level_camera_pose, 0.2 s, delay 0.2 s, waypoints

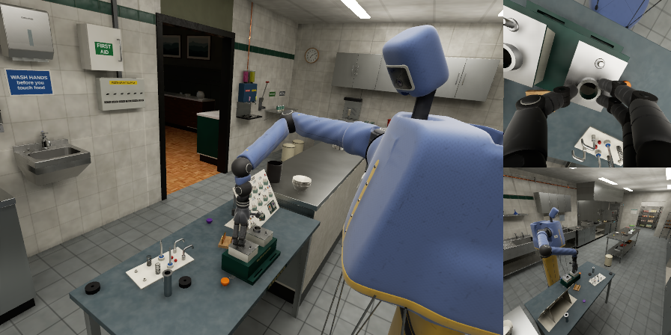R 14 763 1112, 4 100 -2, -23 -1 -97, 33, tips 0 -27 176, 15 28 178, -15 27 178. Base. Camera 921, 3 34 94, 100 -8 0
R503691528504600498477499403033t500500500i500500500m500500500 B500500500

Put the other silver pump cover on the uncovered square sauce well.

R504691528503600498478499403031t500499500i500501500m500501500
